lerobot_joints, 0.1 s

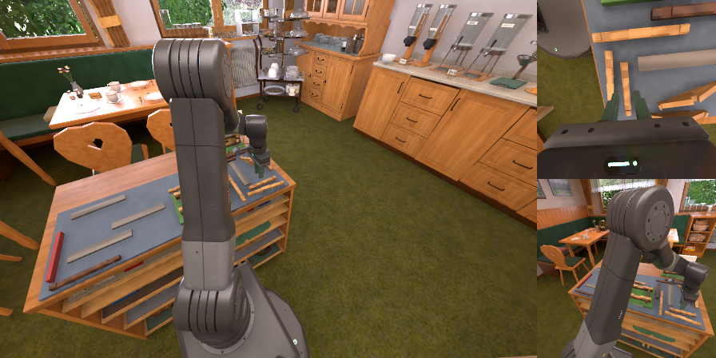R joints 34 38 85 0 58 -124, 437 -332 847, 0 1 -100, 100 0 0, 26. Torso joints 357. Base. Camera -99 -45 1402, 61 -38 -70, -53 -85 0
{"j1.pos": 34.1, "j2.pos": 37.5, "j3.pos": 85.1, "j4.pos": 0.5, "j5.pos": 57.8, "j6.pos": -124.2, "grip.pos": 24, "t1.pos": 356.5, "forward.pos": 0.0, "left.pos": 0.0, "turn_left.pos": 0.0}

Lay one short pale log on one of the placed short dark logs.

{"j1.pos": 35.5, "j2.pos": 40.2, "j3.pos": 84.3, "j4.pos": 0.2, "j5.pos": 55.6, "j6.pos": -125.3, "grip.pos": 24, "t1.pos": 356.6, "forward.pos": -0.1, "left.pos": 0.1, "turn_left.pos": 0.0}
